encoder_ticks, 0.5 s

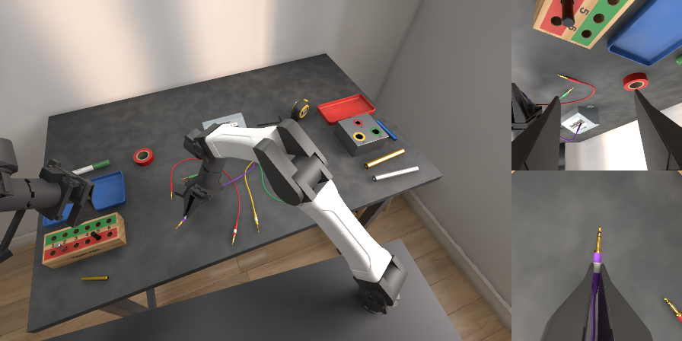R joints 34 57 65 57 56 81, 380 80 38, -30 48 -82, 74 66 11, 6. L joints -7 -2 116 40 65 -46, 399 298 149, 45 -37 -81, 70 71 6, 70. Camera 24 -19 696, 56 -15 -82, -26 -97 0
2440,2692,2787,2695,2680,2971,6,1970,2020,3372,2502,2790,1520,70

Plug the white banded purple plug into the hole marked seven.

2376,2691,2672,2727,2630,2584,0,1970,2020,3372,2502,2790,1520,70
